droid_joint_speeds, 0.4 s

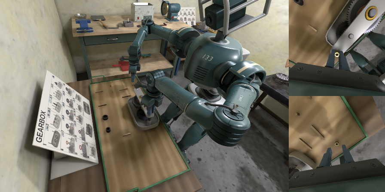R joints 97 69 -109 125 -95 78 -97, 361 -282 76, 1 0 -100, -46 -89 0, 34. L joints 99 33 -98 114 -85 84 -165, 390 90 137, 0 0 -100, -90 -43 0, 13. Torso joints 361. Base. Camera 622 505 676, -31 -67 -68, -93 36 7

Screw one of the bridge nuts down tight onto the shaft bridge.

[0.00, 0.00, 0.00, 0.00, 0.00, 0.00, 0.00, 0.69, 0.00, 0.00, 0.00, 0.00, 0.00, 0.00, -0.01, 0.74, 0.000, 0.000, 0.000, 0.000]
